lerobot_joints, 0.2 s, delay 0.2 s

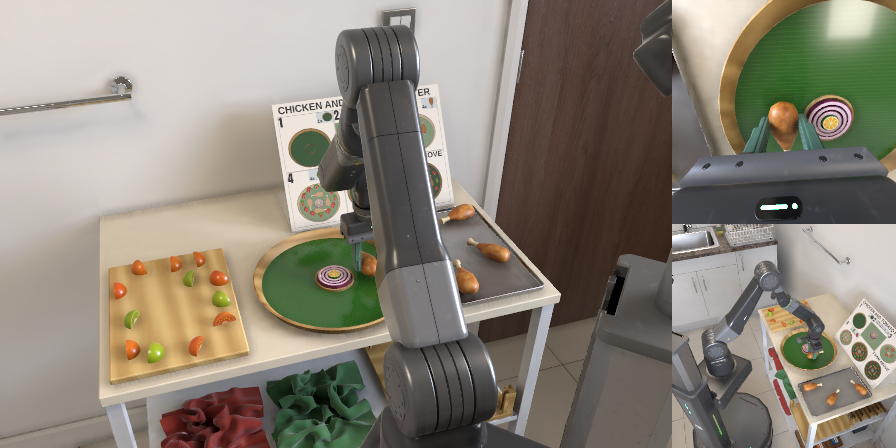R joints 46 49 86 0 45 -6, 364 -414 43, 0 0 -100, 65 76 0, 40. Torso joints 454. Base. Camera -109 560 866, 41 -72 -56, -87 -49 -1
{"j1.pos": 46.4, "j2.pos": 48.6, "j3.pos": 86.3, "j4.pos": 0.0, "j5.pos": 45.3, "j6.pos": -5.7, "grip.pos": 36, "t1.pos": 454.3, "forward.pos": 0.0, "left.pos": 0.0, "turn_left.pos": 0.0}

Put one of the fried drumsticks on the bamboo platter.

{"j1.pos": 46.4, "j2.pos": 49.8, "j3.pos": 87.0, "j4.pos": -0.2, "j5.pos": 42.9, "j6.pos": -5.5, "grip.pos": 50, "t1.pos": 454.3, "forward.pos": 0.0, "left.pos": 0.0, "turn_left.pos": 0.0}
